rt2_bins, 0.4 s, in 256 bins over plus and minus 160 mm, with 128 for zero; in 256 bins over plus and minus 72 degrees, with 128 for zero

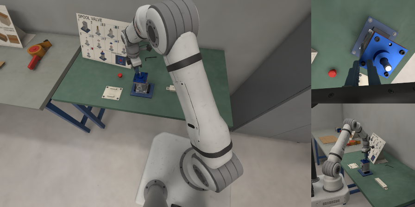R 485 434 157, -1 0 -100, -77 -63 1, 15. Camera -14 168 767, 45 13 -88, 28 -96 0

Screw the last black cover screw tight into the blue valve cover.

0 128 128 128 129 128 218 221
